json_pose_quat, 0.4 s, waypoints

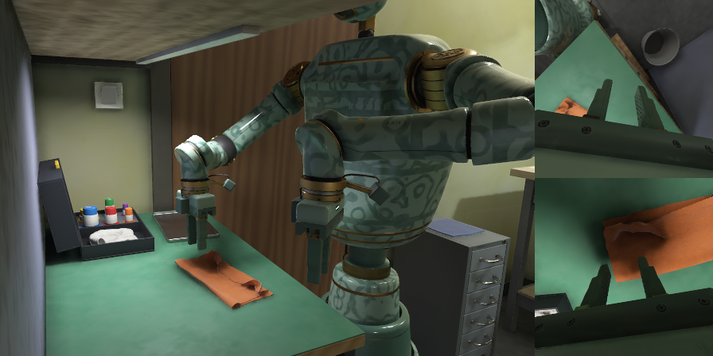R 428 -133 57, -1 4 -100, -11 99 4, 40. L 377 271 133, 0 0 -100, 80 60 0, 34. Base. Camera 764 761 404, -50 -84 -19, -86 50 3
{"right": {"position": [0.428, -0.133, 0.057], "rotation": [0.002, 0.055, -0.998, -0.022], "gripper": 0.040}, "left": {"position": [0.377, 0.271, 0.133], "rotation": [0.001, 0.449, 0.894, -0.002], "gripper": 0.034}, "base": [0.000, 0.000, 0.000]}

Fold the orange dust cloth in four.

{"right": {"position": [0.424, -0.142, 0.014], "rotation": [0.002, 0.054, -0.998, -0.022]}}
